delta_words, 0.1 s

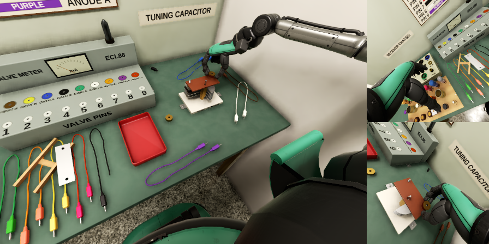R 137 359 489, 0 100 -1, -81 0 58, 28, tips 15 26 124, 24 68 125, 6 69 125, -10 41 62, -22 40 56. L -454 190 -25, 0 100 0, 46 0 -89, 96, tips 15 12 123, 21 -106 124, 4 -106 125, -13 -107 122, -28 -104 102. Base. Head -28 47. Camera 1261, 6 81 58, 100 -7 0

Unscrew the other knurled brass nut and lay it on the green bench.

R left 1 up 1 cw 22 close 1t500500500i500499500m500500500r500500501l501500501 L right 0 B500500500
